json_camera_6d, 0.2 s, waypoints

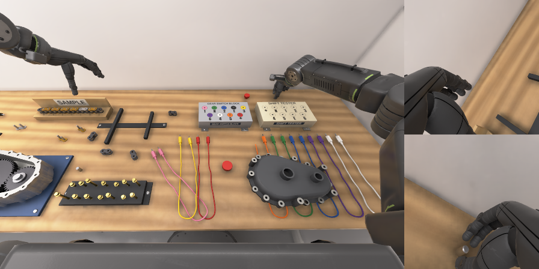R 344 -187 697, 0 61 80, 26 -77 58, 20, tips 12 23 105, 20 56 105, 5 56 105, -8 34 55, -18 32 50. L -359 -163 472, 0 61 80, -39 73 -56, 81, tips 13 10 103, 18 -89 104, 3 -90 105, -11 -90 102, -24 -88 86. Base. Head 0 53. Camera 1350, 0 -60 -80
{"right": {"position": [0.344, -0.187, 0.697], "rotation": [-0.965, -0.209, 0.158, 0.262, -0.768, 0.584], "gripper": 0.020, "thumb": [0.012, 0.023, 0.105], "index": [0.020, 0.056, 0.105], "middle": [0.005, 0.056, 0.105], "ring": [-0.008, 0.034, 0.055], "little": [-0.018, 0.032, 0.050]}, "left": {"position": [-0.359, -0.163, 0.472], "rotation": [0.920, 0.310, -0.239, -0.392, 0.733, -0.556], "gripper": 0.081, "thumb": [0.013, 0.010, 0.103], "index": [0.018, -0.089, 0.104], "middle": [0.003, -0.090, 0.105], "ring": [-0.011, -0.090, 0.102], "little": [-0.024, -0.088, 0.086]}, "base": [0.000, 0.000, 0.000], "head": [0.002, 0.921]}

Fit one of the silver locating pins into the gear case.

{"right": {"position": [0.344, -0.185, 0.700], "rotation": [-0.965, -0.210, 0.158, 0.262, -0.770, 0.582], "gripper": 0.010, "thumb": [0.012, 0.029, 0.105], "index": [0.020, 0.051, 0.106], "middle": [0.005, 0.051, 0.105], "ring": [-0.008, 0.034, 0.055], "little": [-0.017, 0.032, 0.050]}, "left": {"position": [-0.359, -0.163, 0.472], "rotation": [0.920, 0.310, -0.240, -0.392, 0.733, -0.556], "gripper": 0.081, "thumb": [0.013, 0.010, 0.103], "index": [0.018, -0.089, 0.104], "middle": [0.003, -0.090, 0.105], "ring": [-0.011, -0.090, 0.102], "little": [-0.024, -0.088, 0.086]}, "base": [0.000, 0.000, 0.000], "head": [0.001, 0.921]}
